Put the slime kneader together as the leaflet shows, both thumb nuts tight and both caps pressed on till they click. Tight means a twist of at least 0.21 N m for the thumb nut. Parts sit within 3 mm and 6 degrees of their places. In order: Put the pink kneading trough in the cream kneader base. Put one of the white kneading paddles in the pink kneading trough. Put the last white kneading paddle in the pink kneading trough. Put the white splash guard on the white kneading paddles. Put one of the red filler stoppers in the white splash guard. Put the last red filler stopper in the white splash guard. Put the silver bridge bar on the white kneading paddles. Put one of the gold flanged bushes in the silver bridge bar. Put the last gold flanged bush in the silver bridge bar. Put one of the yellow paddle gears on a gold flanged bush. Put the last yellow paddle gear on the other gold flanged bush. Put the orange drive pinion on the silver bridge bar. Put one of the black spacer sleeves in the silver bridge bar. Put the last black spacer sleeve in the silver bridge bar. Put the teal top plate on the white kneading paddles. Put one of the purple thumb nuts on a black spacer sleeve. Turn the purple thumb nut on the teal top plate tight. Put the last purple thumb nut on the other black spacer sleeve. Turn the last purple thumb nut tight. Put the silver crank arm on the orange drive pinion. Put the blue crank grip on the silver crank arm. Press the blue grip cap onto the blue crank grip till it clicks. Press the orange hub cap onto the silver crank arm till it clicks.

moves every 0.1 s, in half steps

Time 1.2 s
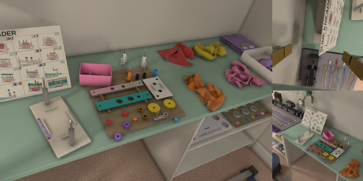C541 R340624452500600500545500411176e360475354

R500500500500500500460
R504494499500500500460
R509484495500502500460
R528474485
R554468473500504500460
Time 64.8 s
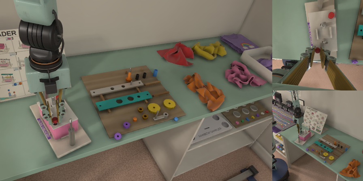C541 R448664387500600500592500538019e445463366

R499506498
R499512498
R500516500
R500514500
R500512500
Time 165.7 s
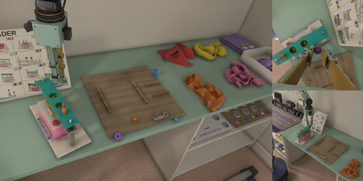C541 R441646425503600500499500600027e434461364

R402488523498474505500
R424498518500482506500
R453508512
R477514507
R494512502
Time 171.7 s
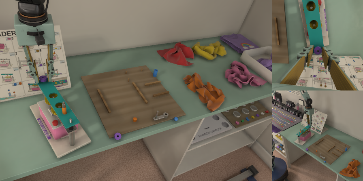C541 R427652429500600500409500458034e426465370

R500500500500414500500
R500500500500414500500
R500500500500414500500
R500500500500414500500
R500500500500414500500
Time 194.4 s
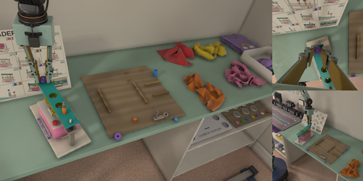C541 R427653428500600500599500513027e425465371

R501500504502586499500
R501500504502586499500
R501500504502586499500
R501500504502586499500
R501500504502586499500
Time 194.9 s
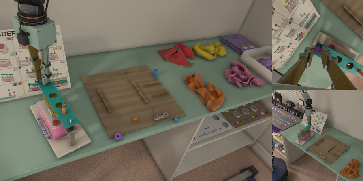C541 R427653428500600500580500440027e425465371

R501500504500586500500
R503500503500586500500
R503500503499584498500
R503500503501584497500
R503500503499586498500
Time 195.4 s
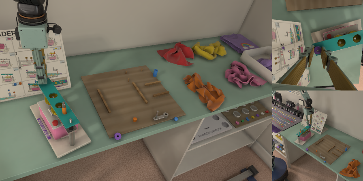C541 R427653428500600500516500401027e425465371

R503500503500586500500
R503500501500586500500
R503500501501586497500
R503500501501586497500
R504500500499584498500
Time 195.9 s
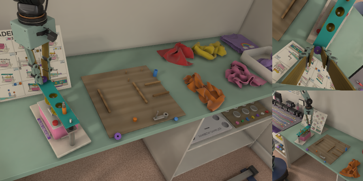C541 R427653429500600500442500418027e425465371

R504500500500584500500
R503500501500586500500
R502500499500586500500
R502500499500576500500
R502500499500546500500
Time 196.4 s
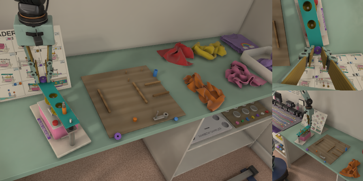C541 R427653429500600500403500477027e426465371

hold
hold
R502500499500498500510
R502500499500498500507
hold
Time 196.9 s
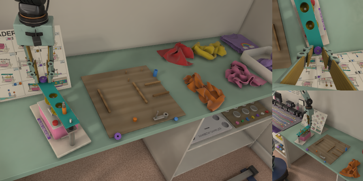C541 R427653429500600500402500479034e426465371

hold
hold
R500500500500476500500
R500500500500442500500
R500500500500420500500
R500500500500414500500
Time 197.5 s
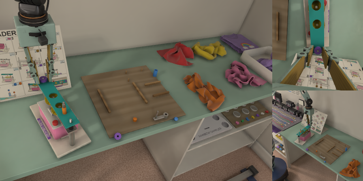C541 R427653429500600500415500447034e426465371

R500500500500414500500
R500500500500414500500
R500500500500414500500
R500500500500414500500
R500500500500414500500
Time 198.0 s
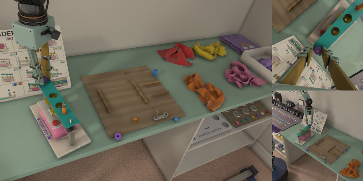C541 R427653429500600500476500403034e425465371

R500500500500416500500
R500500500500416500500
R500500500500414500500
R500500500500414500500
R500498500500414500500
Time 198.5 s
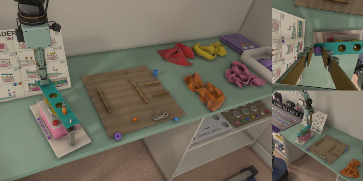C541 R427653428500600500550500414034e425465371

R500498500500414500500
R500500500500416500500
R500502500500416500500
R500500500500414500500
R500500500500414500500
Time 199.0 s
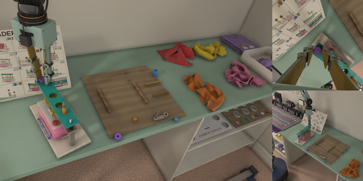C541 R427653428500600500596500473034e425465371

R500500500500414500500
R500500500500416500500
R500500500500414500500
R500500500500414500500
R500500500500416500500
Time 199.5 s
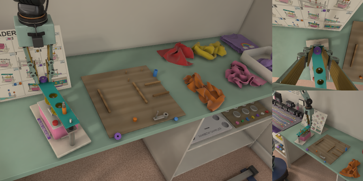C541 R427653429500600500588500548034e425465371

R500500500500416500500
R500500500500414500500
R501500502500414500500
R500500500500414500500
R500500500500414500500
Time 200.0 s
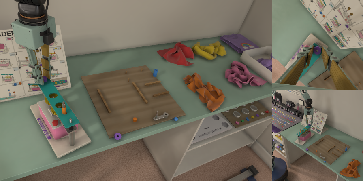C541 R427653429500600500530500595034e426465371

R500500500500414500500
R500500500500414500500
R500500500500416500500
R500500500500416500500
R500500500500414500500
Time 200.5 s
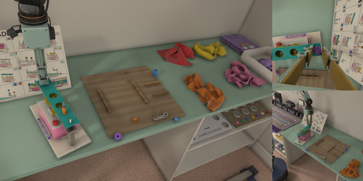C541 R427653429500600500455500589034e426465371

R500500500500414500500
R500500500500420500466
R500500500500448500500
hold
R500500500
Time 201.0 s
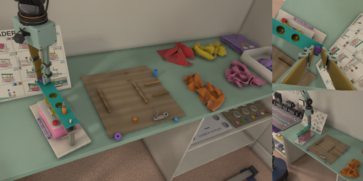C541 R427653429500600500415500553027e425465371

R500500500500508500500
R500500500500536500500
R500500500500566500500
R500500500500582500500
R500500500500584500500
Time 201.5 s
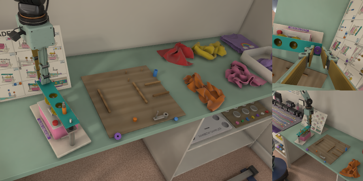C541 R427653428500600500442500581027e426465371

R500500500500586500500
R500500500500586500500
R501500502500584500500
R501500502500584500500
R501500502500584500500
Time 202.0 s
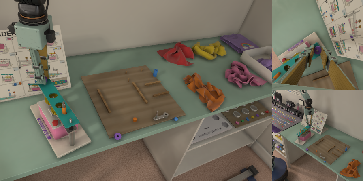C541 R427653428500600500515500599027e426465371

R499500503500586500500
R499500503500586500500
R499500503500586500500
R501500502500584500500
R501500502500584500500
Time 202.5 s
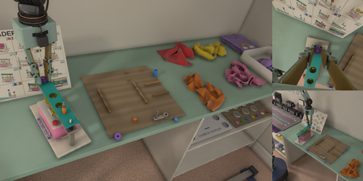C541 R427653428500600500579500561027e426465371

R501500504500586500500
R501498504500586500500
R501498504500584500500
R501498504500584500500
R501498504500586500500
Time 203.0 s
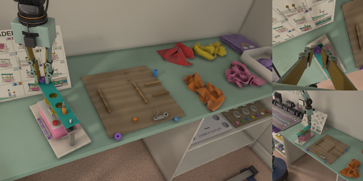C541 R427653428500600500599500489027e426465371

R501498504500586500500
R501498504500584500500
R501498504500584500500
R501498504500586500500
R503498503499586498500
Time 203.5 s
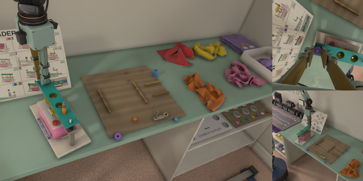C541 R427653428500600500564500423027e426465371

R503498503499584498500
R503498503500572500500
R503498503500558500500
R503498503499548498500
R503498501499546498500
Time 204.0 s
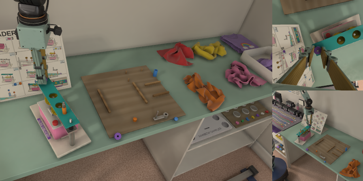C541 R427653428500600500509500400027e426465371

R503498501499546498500
R503498501500548500500
R503498501500548500500
R503498501500548500500
R503498501500548500500
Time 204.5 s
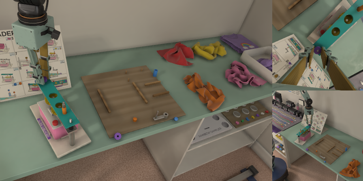C541 R427653428500600500468500405027e425465371

R503498501500546500500
R503498501500534500500
hold
hold
R501498502502512499500
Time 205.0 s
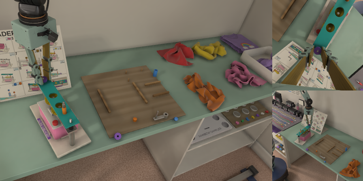C541 R427653428500600499447499415028e426466371

R501498502502524499500
R501498502500530500500
R499498503500530500500
R499498503500520500500
hold
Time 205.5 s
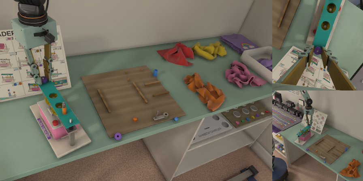C541 R427653428500600500431500428029e425465371

hold
R501498502500500500510
R501498502500500500507
hold
hold
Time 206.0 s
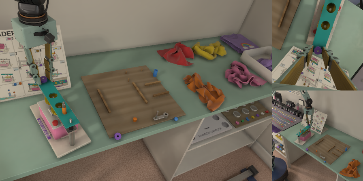C541 R427653429500600500431500428036e425465371

R500500500
R500490500
R502478499
R510470494502498499500
R523472487502494499500
R539480479501488497500
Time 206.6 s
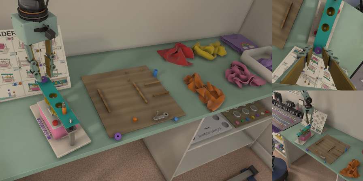C541 R429648427500600501432501427036e427462366

R550488474502480495500
R557494470503470492500
R559496469505462492500
R559498469506452489500
R557500470508446486500
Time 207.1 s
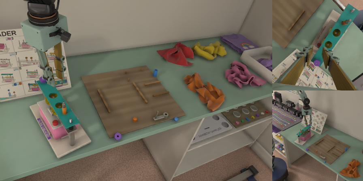C541 R443646420504600506456507411036e433457359

R557504470508442486500
R557504470508438486500
R559504469506438487500
R557504470506438487500
R558506472506438487500
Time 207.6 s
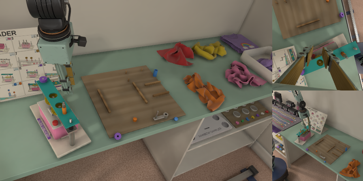C541 R458647412508598517510516402036e441455354

R558506472505438490500
R554506473505442490500
R553504476505446490500
R555506475505444490500
R558508473506442489500
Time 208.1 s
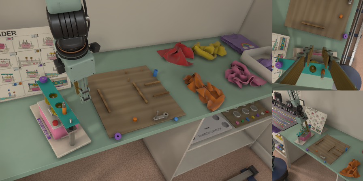C541 R471650405505596526560518422036e455455350

R558510473508440488500
R556512472508440488500
R556514472510440488500
R558518472510440488500
R555520470512442487500
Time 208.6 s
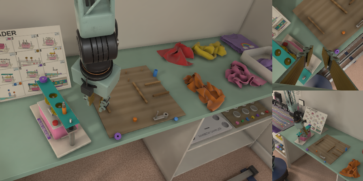C541 R486653398497594535593515467036e474459347

R553522471513442489500
R553524471515442488500
R554528473517442487500
R552530474518444487500
R550532474521446488500
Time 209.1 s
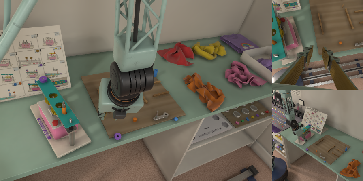C541 R499660390486589544598505520036e498468342

R546538476519452488500
R542542475520458490500
R538546481519466493500
R536550482516474498500
R527554486513484501500
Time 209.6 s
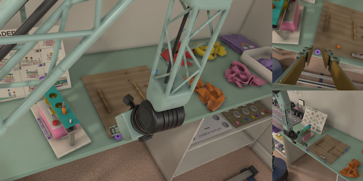C541 R510671385475582551584492553036e523484336

R520558490513492506500
R509548496508496505500
R503534501
R497514503
hold
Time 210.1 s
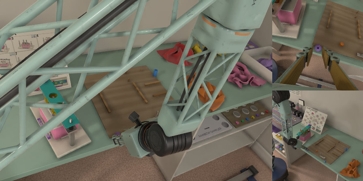C541 R512681384470578555582492557036e536497337

hold
hold
R496506506501502497507
R490512514
R487524522501500497500
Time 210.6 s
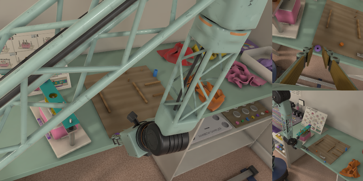C541 R511682385471578556582491556036e536498339

R490530523501500497500
R490528519
R492520514
hold
hold
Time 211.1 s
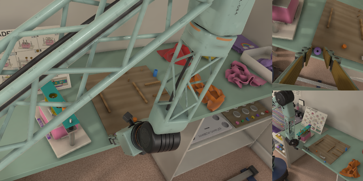C541 R509688389472578556582490556043e537504345

R500500500
R500500500500500500460
R500502500500500500460
R500500500500500500460
R500500500500500500460
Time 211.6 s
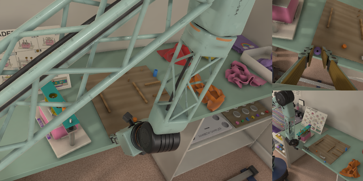C541 R509688390472578556582489556029e537504345

hold
hold
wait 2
R500488500
R500472500499500498500
R497454499496498491500
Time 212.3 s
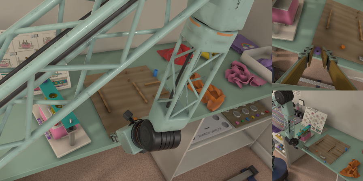C541 R509684389473578556582489556028e535501344

R493446498494494483500
R489442498489490476500
R486442497487488471500
R481442496485484467500
R477444496482482464500
